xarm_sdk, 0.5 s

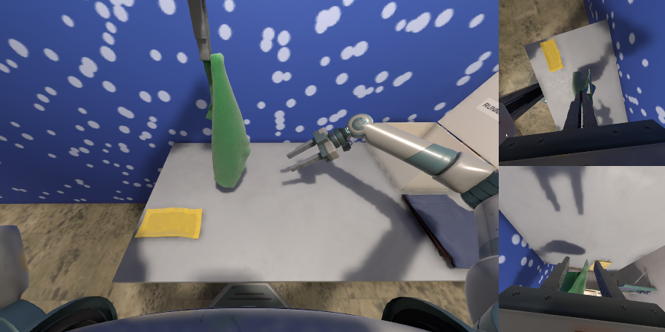R 595 -174 188, -1 75 -66, -100 -1 0, 60. L 611 107 565, 0 0 -100, 99 -13 0, 4. Base. Head 0 49. Camera 135 -1 691, 66 0 -75, 0 -100 0
right.set_servo_cartesian([595.4, -174.0, 188.4, 180.0, 48.4, -89.4])
right.set_gripper_position(401)
left.set_servo_cartesian([611.1, 106.6, 564.7, 179.9, -0.2, 82.7])
left.set_gripper_position(29)
base.move(0.0, 0.0, 0.0)
head.move(0.1, 48.7)

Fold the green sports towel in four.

right.set_servo_cartesian([596.7, -155.6, 190.1, 179.9, 54.8, -89.4])
right.set_gripper_position(421)
left.set_servo_cartesian([610.5, 107.0, 574.5, 180.1, -0.3, 66.0])
left.set_gripper_position(0)
base.move(0.1, -0.2, 0.0)
head.move(0.1, 48.6)
